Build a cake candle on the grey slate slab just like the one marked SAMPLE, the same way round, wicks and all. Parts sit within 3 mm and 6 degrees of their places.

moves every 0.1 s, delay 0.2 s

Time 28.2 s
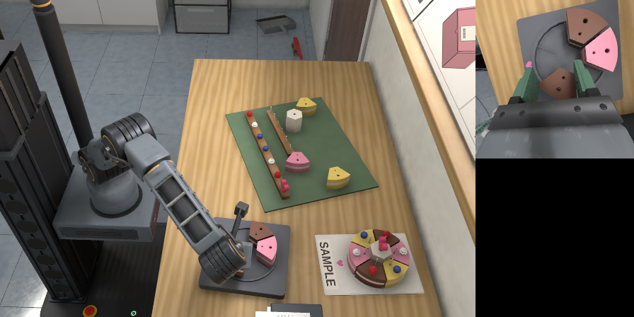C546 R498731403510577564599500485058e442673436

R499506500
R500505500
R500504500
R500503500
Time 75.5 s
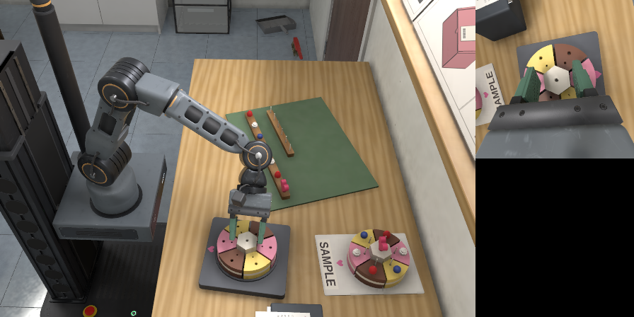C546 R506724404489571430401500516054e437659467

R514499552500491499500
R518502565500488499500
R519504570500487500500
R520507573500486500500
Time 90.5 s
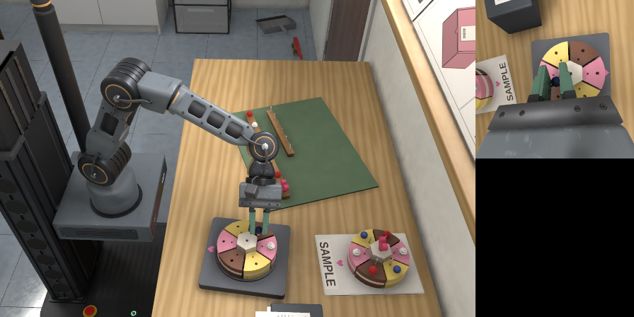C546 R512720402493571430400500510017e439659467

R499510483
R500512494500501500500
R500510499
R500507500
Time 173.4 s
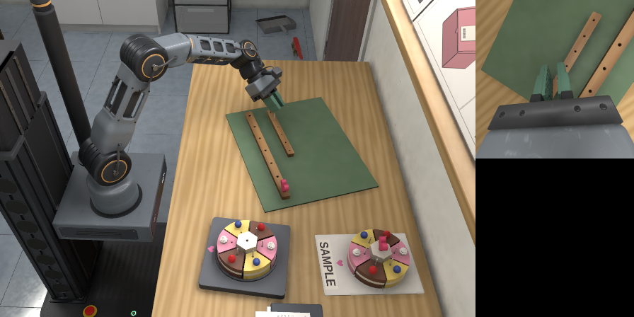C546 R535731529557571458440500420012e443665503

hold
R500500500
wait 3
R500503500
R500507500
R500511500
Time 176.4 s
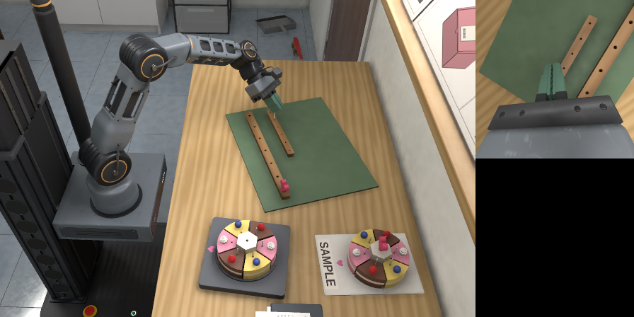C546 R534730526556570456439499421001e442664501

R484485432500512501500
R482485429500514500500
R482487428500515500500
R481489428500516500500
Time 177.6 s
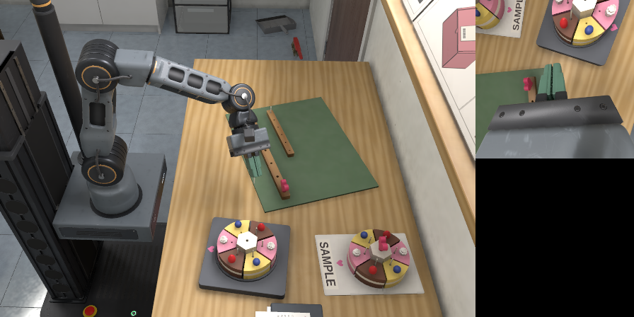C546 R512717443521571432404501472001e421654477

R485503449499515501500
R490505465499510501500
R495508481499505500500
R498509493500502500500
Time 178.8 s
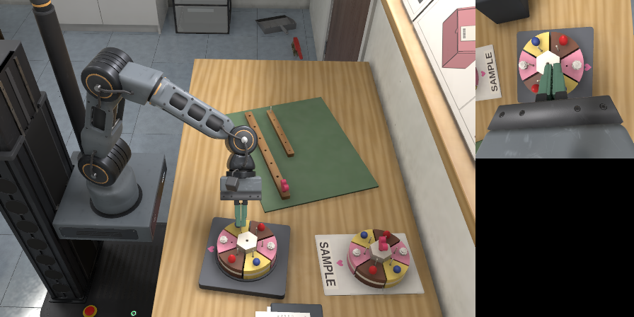C546 R503722412499571429400500501001e428655471

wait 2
R501502500499500500500
R501504500
R501506500
R500505500
R499505500
R499505500
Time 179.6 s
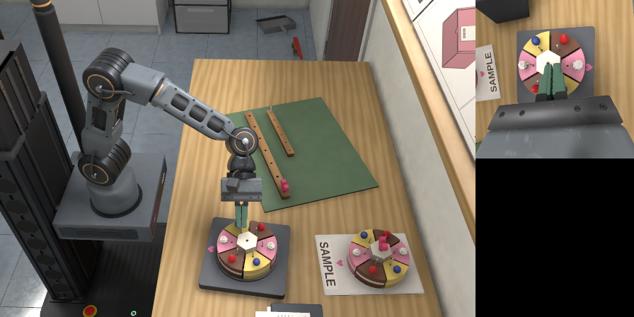C546 R503723412499570429400500501001e429656471

R500506500
R500505500
R500505500
R500504500
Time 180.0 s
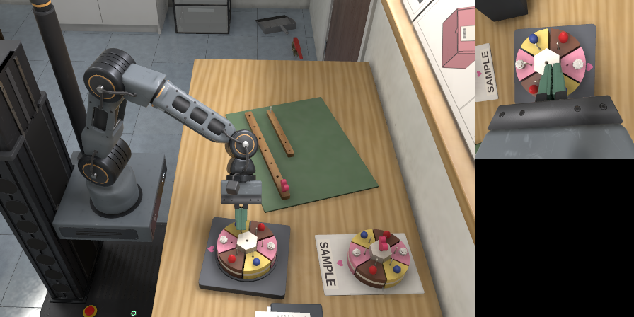C546 R503726412499570429400500501001e429656471

hold
hold
hold
hold
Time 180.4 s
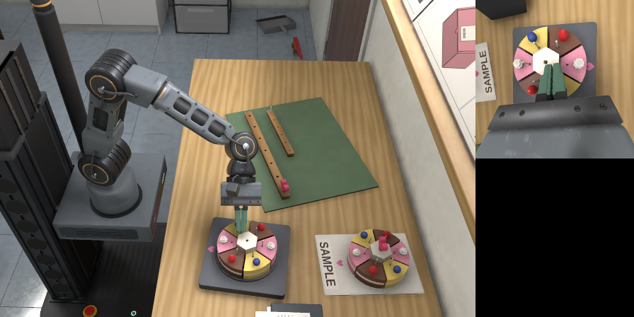C546 R503727412499570429400500501001e430656471

hold
hold
hold
hold
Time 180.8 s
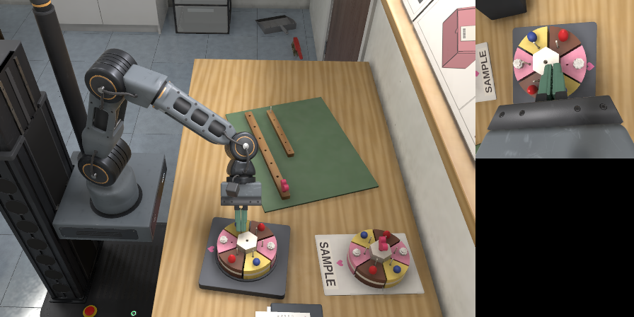C546 R503727412499570429400500501001e430656471

R500500500500500500511
hold
hold
hold
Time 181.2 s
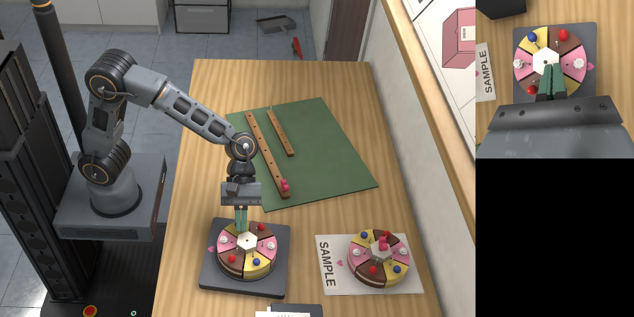C546 R503727412499570429400500501001e430656471

hold
hold
hold
hold
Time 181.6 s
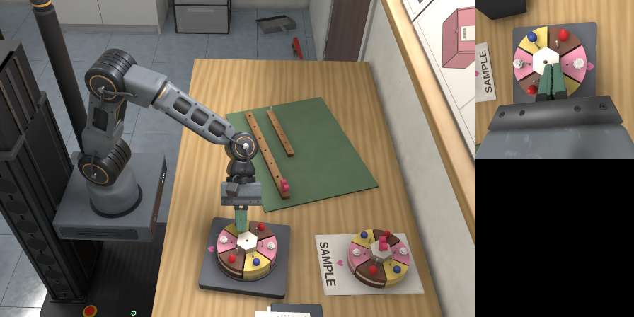C546 R503727412499570429400500501001e430656471

hold
hold
R500498500
R500493500
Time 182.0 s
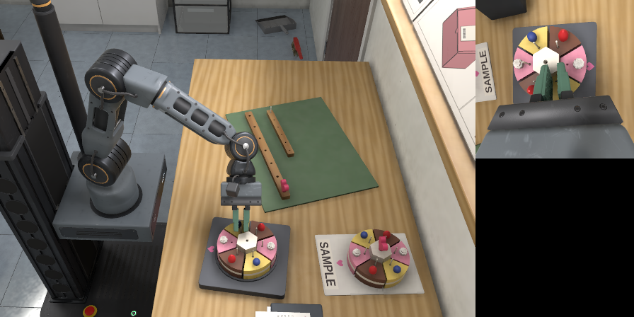C546 R503727412499570429400500501012e430656471

R501488501
R501485502
R503486509500497500500
R506491521500493500500
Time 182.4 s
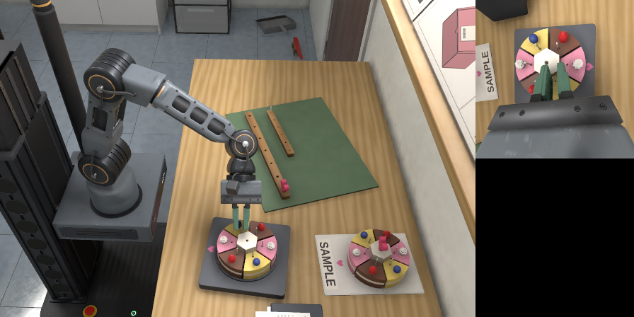C546 R503725412499570429400500501012e429656471

R511494538500488500500
R516495554500484499500
R519495566500480499500
R520497571500478500500
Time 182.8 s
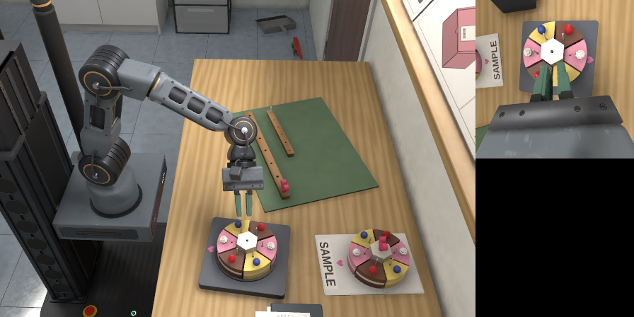C546 R506720421506570429400500492012e425655474

R520499574501478500500
R519501575501478500500
R519503575501478500500
R519505576500479500500
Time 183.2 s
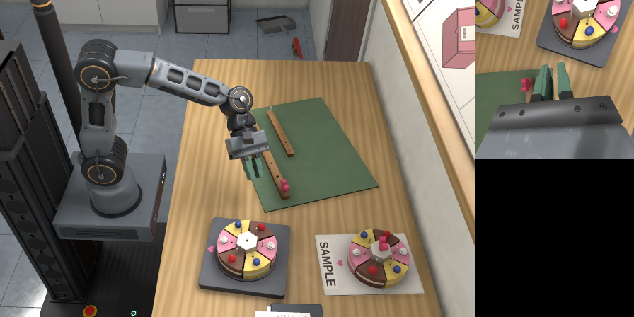C546 R514719450527570434407501463012e421654478

R518507576500480501500
R517508576501480501500
R517510575501481501500
R517512576500482501500
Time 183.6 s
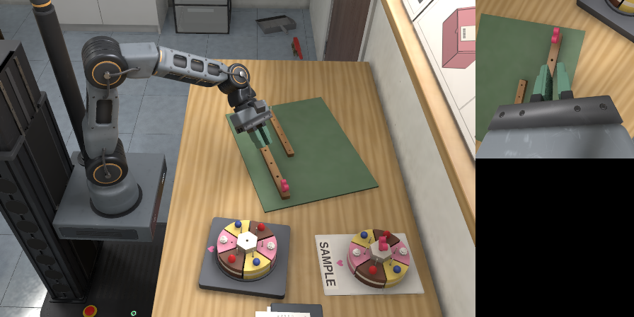C546 R521720481545570444422500437012e424654483

R515513575500484500500
R514514574501485500500
R512515568501487500500
R510515558501489500500
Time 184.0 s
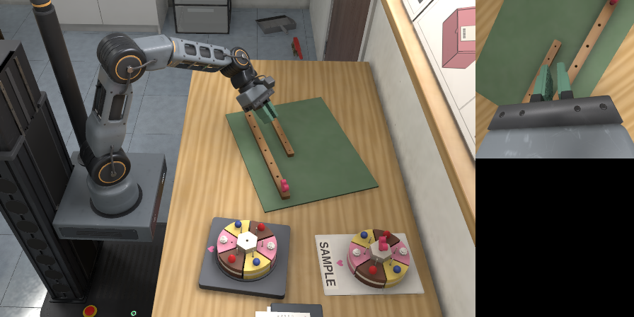C546 R528725512556570457440499420012e433658492

R507511542501492499500
R505506523
R503503510500498500500
hold
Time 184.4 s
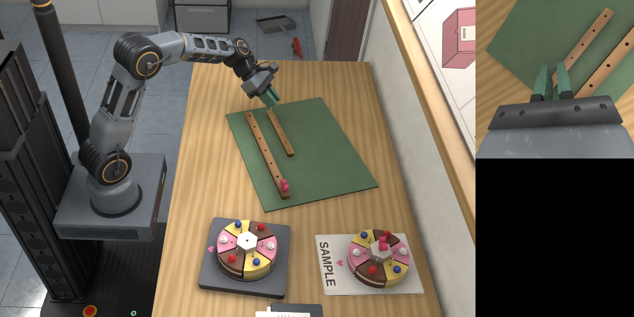C546 R532730536562571467453500412012e439664502

hold
R500500500
hold
hold
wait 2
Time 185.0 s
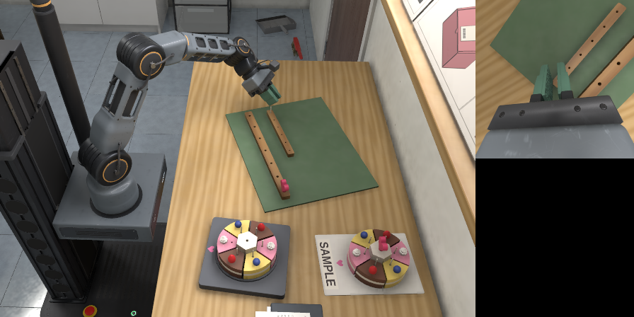C546 R533731539563571468455500411012e440665504

hold
R500503500
R500507500
R500511500
R500513500
R500513500
R500510500
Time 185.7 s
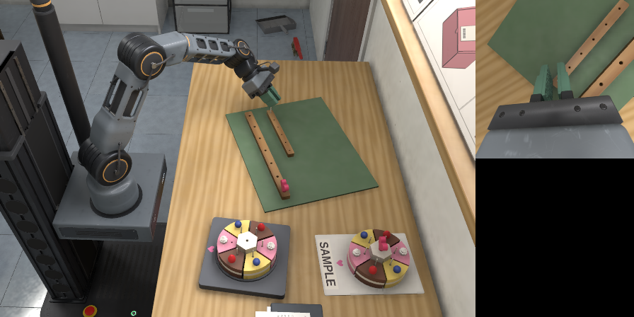C546 R533733539563571468455500411012e441665504

hold
hold
hold
R500500500500500500488
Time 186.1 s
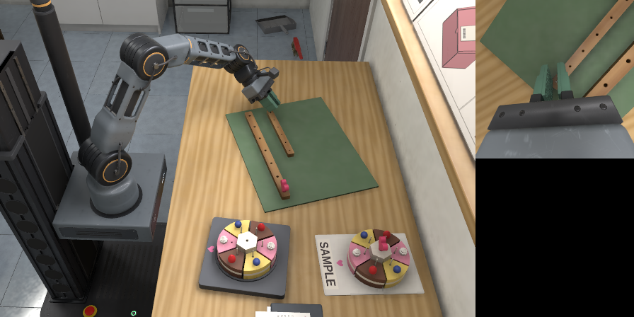C546 R533737539563571468455500411012e442666505

hold
hold
hold
hold
hold
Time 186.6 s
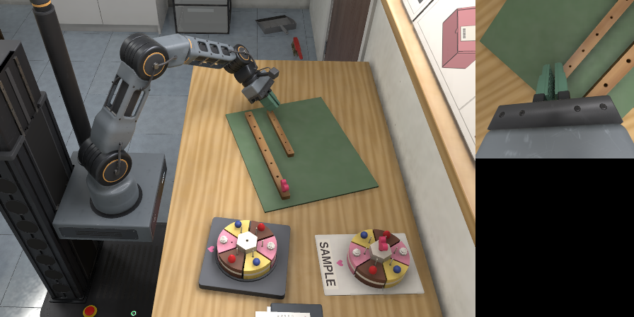C546 R533737539563571468455500411002e442666505

R500497500
R500492500
R500487499
R500483498
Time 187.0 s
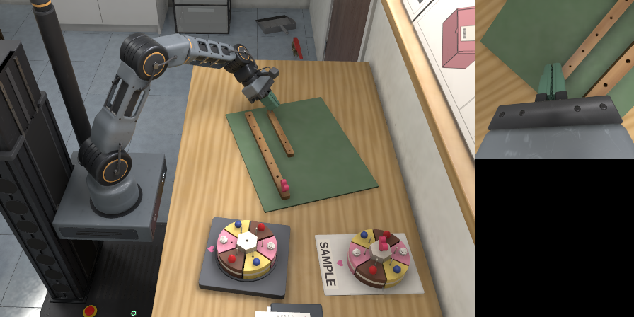C546 R533737539563571468455500411001e442666505

R500483492500498498500
R500485481500497496500
R500485464499495494500
R500483447499493492500
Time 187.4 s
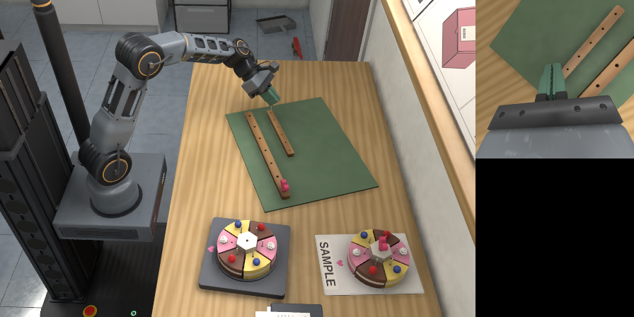C546 R533730537565569469456500410001e440664503

R497482435500492490500
R494482430500493490500
R492483427500493491500
R490485427500494492500
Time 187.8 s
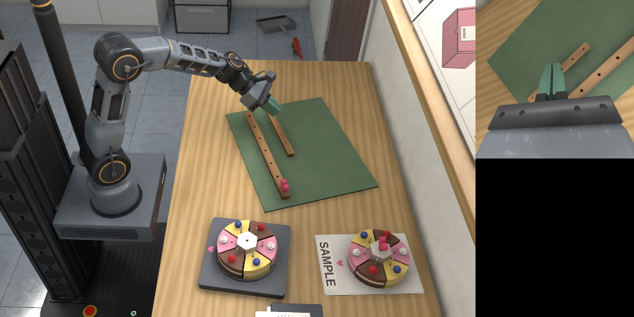C546 R532723514575561476466505406001e430657490

R488487426500496493500
R486488427499498495500
R484489427499499497500
R482491427498500498500
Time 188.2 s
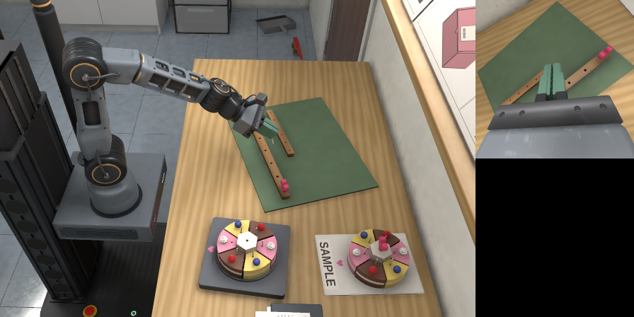C546 R527717484583553482474508404001e413653478

R481493430
R481495436498501502500
R481497438498501504500
R478499435498501507500
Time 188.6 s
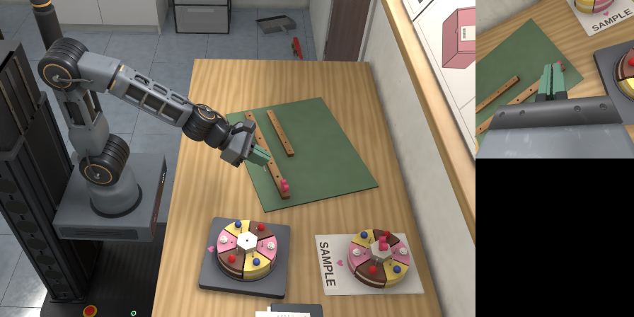C546 R519714454584551482475507403001e402653478

R476500431499502509500
R474502431500502511500
R475505437500501512500
R479506450500500511500
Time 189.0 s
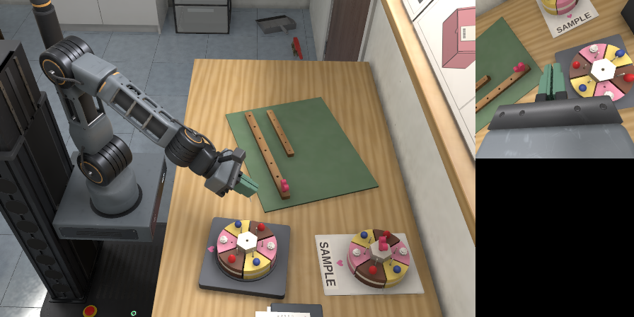C546 R509714427578559480474503404001e403653481

R485508464501500509500
R493512480
R498515491500501502500
R500514498
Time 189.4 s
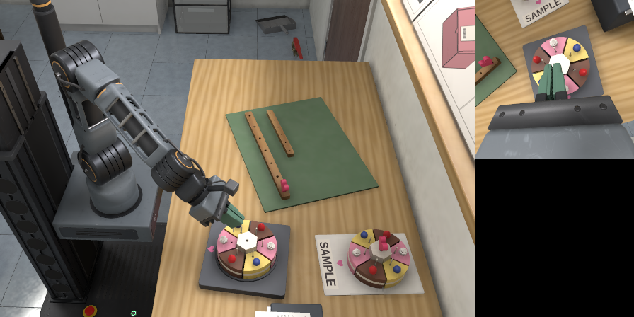C546 R501717409569570482473501404001e410653476

R501511500
R501506500
hold
hold
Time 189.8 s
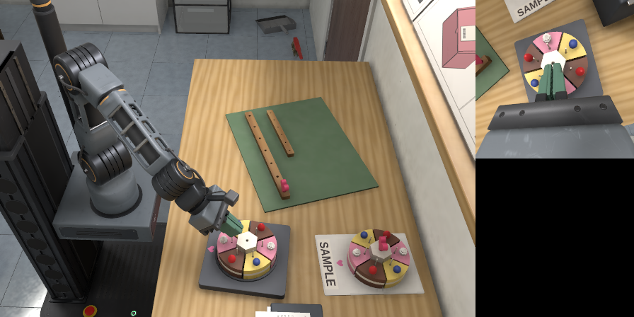C546 R500722408568571481473500404001e412653474

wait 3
R500501501
R499503501500499501500
R499505501
R499505501
R500506501
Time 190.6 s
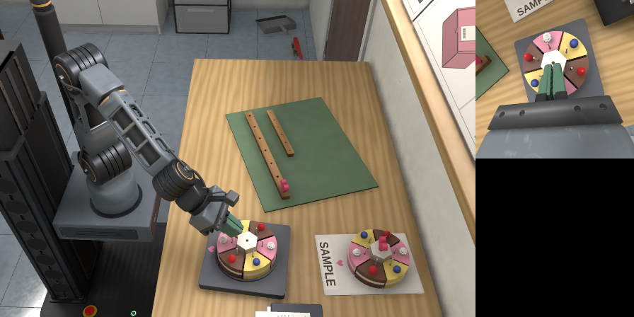C546 R500723408568571481473500404001e412653474

R500505500
R500506499
R500505500
R500505500
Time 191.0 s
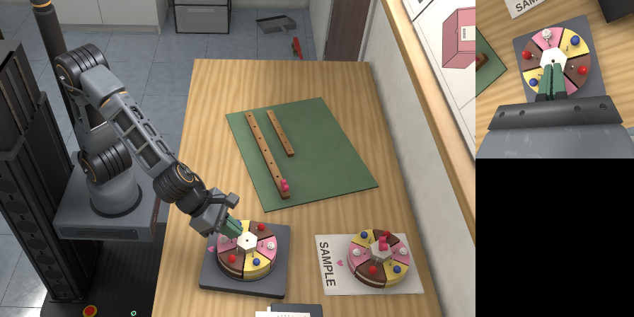C546 R500725408568571482474500404001e413653473

R500505500
R500504500
R500502500
hold
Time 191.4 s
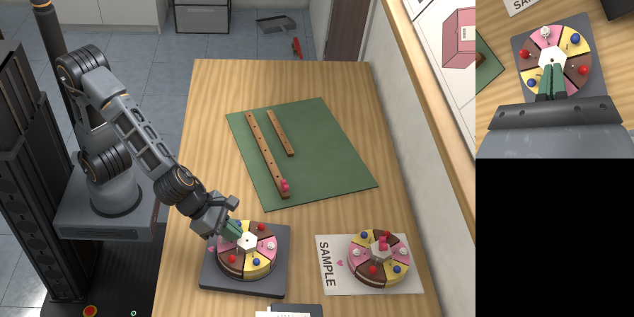C546 R500727408568571481474500404001e414653472

hold
R500500500501501500525
hold
R500500500500500500500
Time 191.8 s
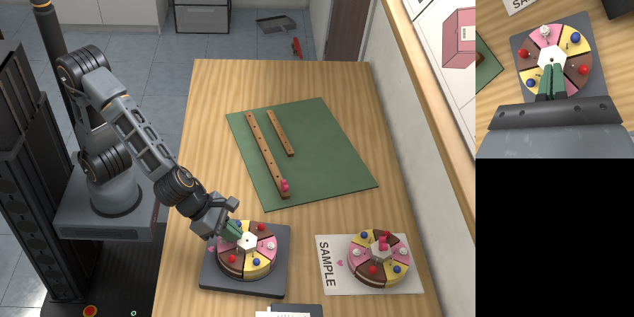C546 R500728408568571481473500404001e414653472

hold
hold
hold
hold
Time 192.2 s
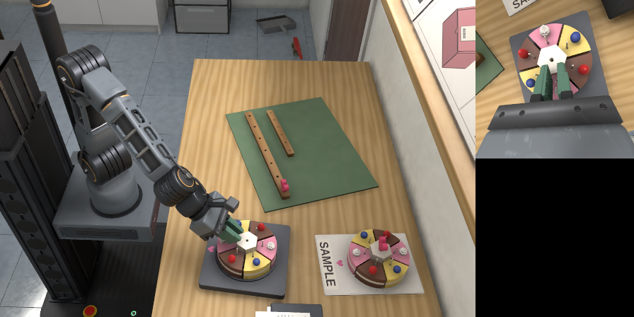C546 R500728408568571481473500404016e414653472

hold
R500497500
R500493500
R500488501
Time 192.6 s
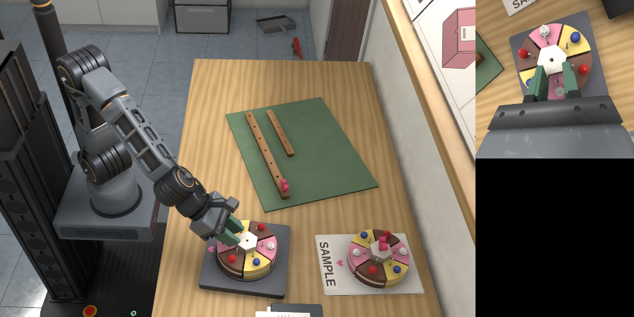C546 R500728408568571481473500404026e414653472

R501485502500501499500
R505485507499504496500
R512490515498508492500
R514494519498510490500
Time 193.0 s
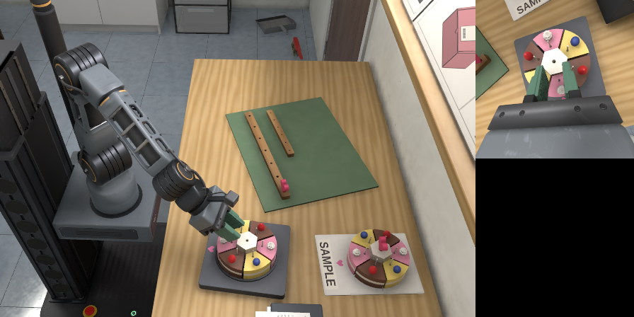C546 R500722409568570481472501404026e412653474

R512497517499509492500
R510498514500507495500
R509499514500506496500
R509499514500506496500
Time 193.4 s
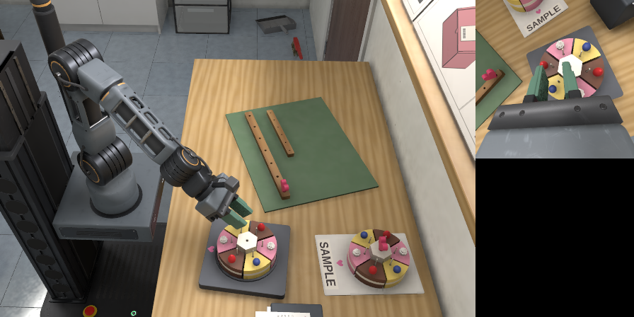C546 R506720416573562470460502408026e409653477

R509499513500507496500
R510499513500507495500
R511498514500507495500
R513499517500509497500
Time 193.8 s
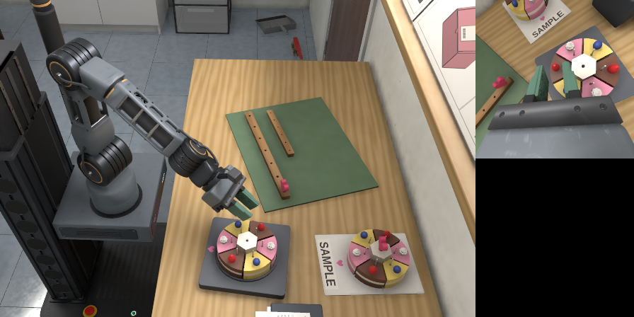C546 R510720422573556462451505413026e408653478

R516502522501512499500
R519505527502515501500
R520506528502516500500
R525507531504521502500
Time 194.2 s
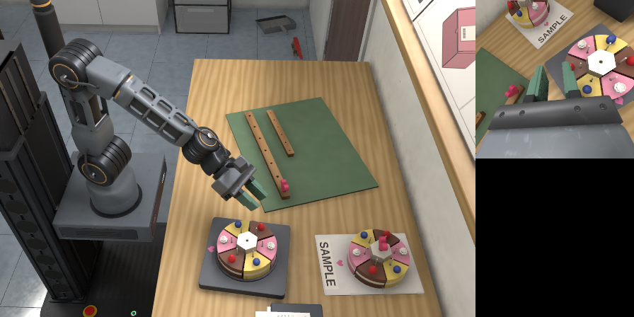C546 R516720429569554452440507420026e409653477

R534512542506530506500
R535517546508533511500
R529518541509531512500
R518513527508523509500
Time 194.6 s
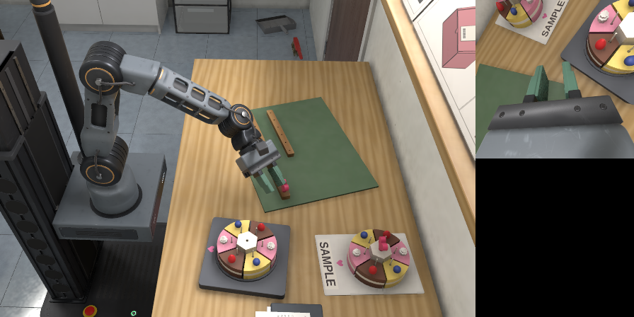C546 R528724444546561435416507447026e425654476

R510508515505513505500
R504503505502506502500
hold
R500500500
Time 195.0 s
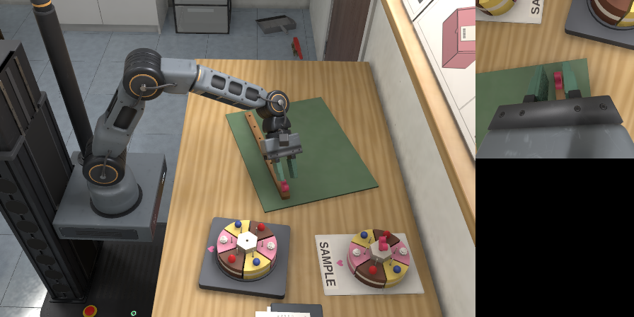C546 R535729454519570432404500473026e446662481

hold
hold
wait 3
R500504499
R499509499
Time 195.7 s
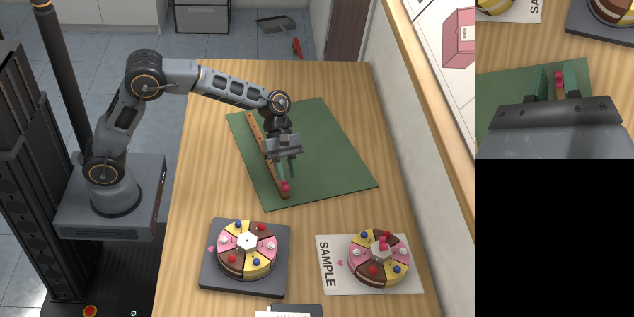C546 R535729454519570432404500474026e447663481

R499515499
R499518499501500500500
R500517499
R500512499
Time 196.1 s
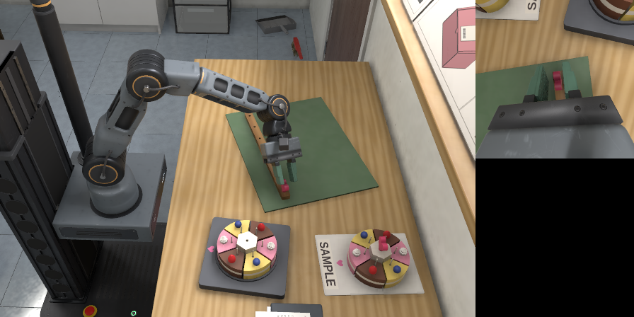C546 R535734454519571432404500474026e448663481

R500507500
hold
hold
hold
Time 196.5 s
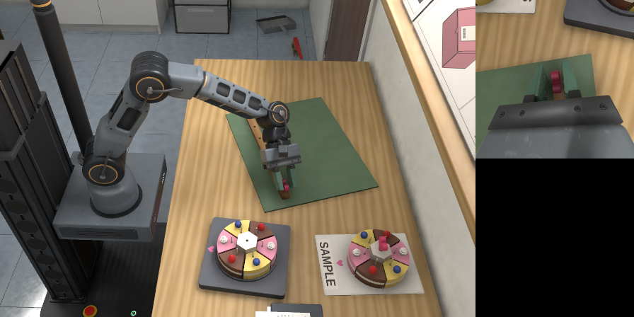C546 R535738454519571432404500474026e449664481

R500499500500500500483
hold
hold
hold
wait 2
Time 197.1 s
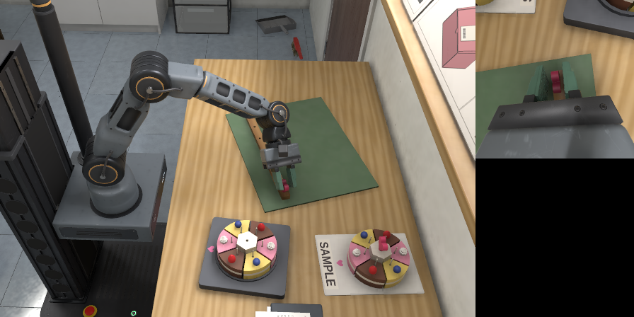C546 R535737454519571432404500474026e449664481

hold
hold
R500498500
R500494500
R499488499
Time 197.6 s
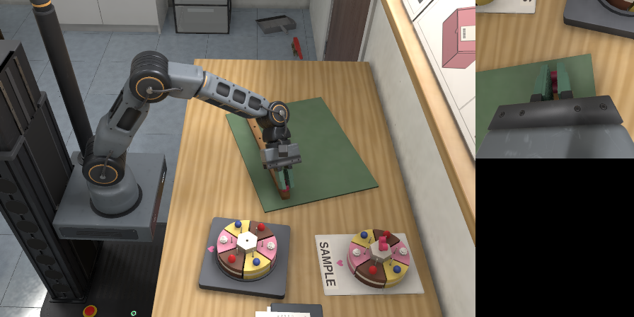C546 R535737454519571432404500474011e449664481

R499484499
R497482494500501499500
R492482486500503499500
R485480474500506498500
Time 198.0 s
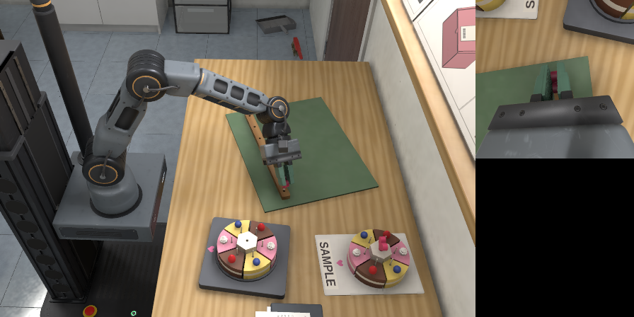C546 R534732453519571432404501474011e447663481

R477475461500509498500
R470473449500511498500
R467475443499513498500
R466482441499515500500
